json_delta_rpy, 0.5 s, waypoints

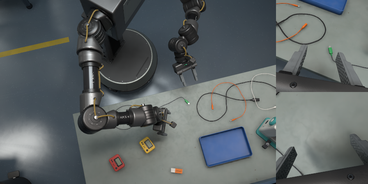R 550 -386 73, 40 14 -91, 35 -94 0, 104. L 544 -138 123, 69 -42 -58, -54 -84 -4, 56. Camera 495 -575 1436, -12 18 -98, 86 52 0

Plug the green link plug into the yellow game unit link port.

{"right": {"position": {"x": -20.0, "y": -114.7, "z": 2.9}, "rotation": {"roll": -0.1, "pitch": -0.2, "yaw": 33.1}}, "left": {"position": {"x": 37.6, "y": -72.4, "z": -72.8}, "rotation": {"roll": 5.2, "pitch": 12.2, "yaw": 16.8}}}
